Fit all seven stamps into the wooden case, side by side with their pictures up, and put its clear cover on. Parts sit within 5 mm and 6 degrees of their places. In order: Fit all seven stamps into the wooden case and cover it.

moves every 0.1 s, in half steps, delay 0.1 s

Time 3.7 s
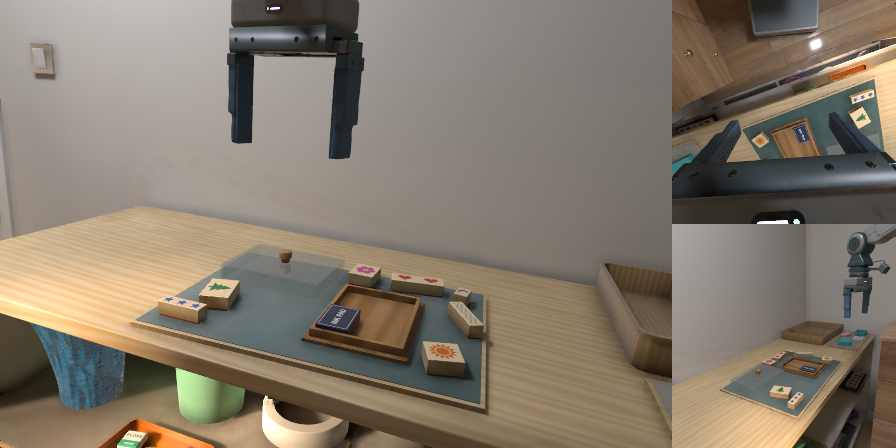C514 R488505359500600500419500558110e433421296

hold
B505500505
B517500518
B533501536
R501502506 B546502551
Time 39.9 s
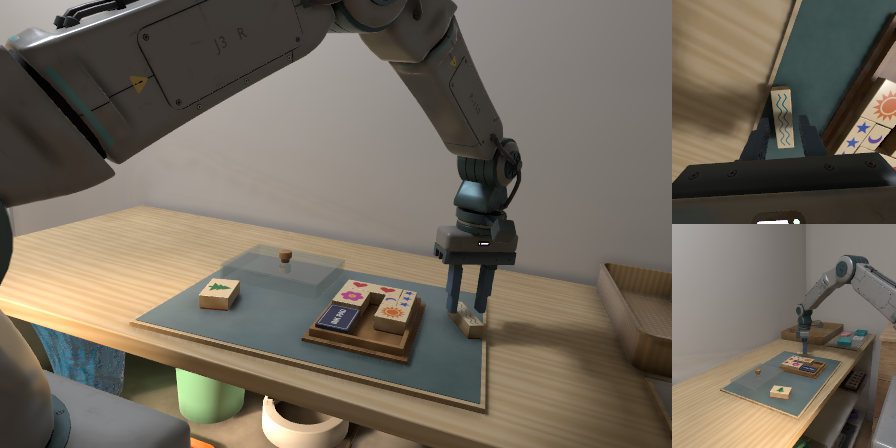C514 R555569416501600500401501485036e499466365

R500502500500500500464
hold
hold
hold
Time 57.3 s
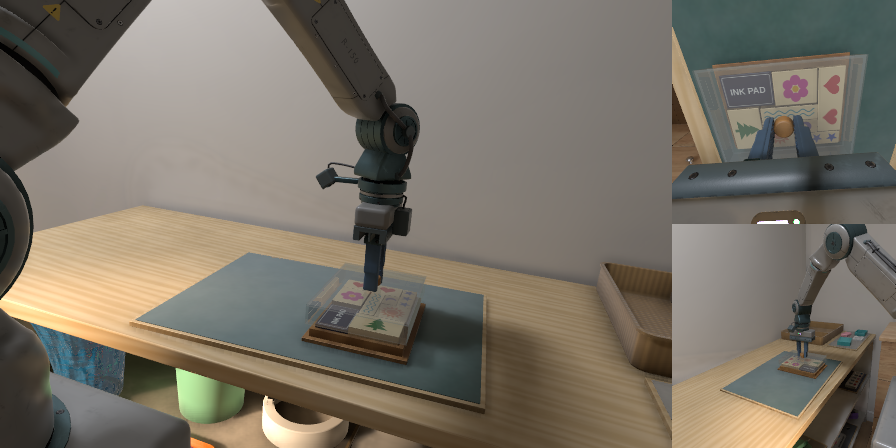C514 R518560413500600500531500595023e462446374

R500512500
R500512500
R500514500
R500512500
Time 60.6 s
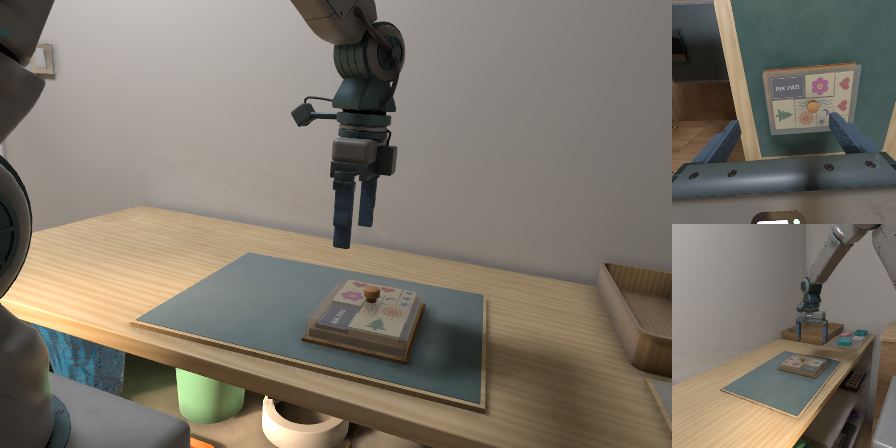C514 R508537401500600499531501595110e451431356

done
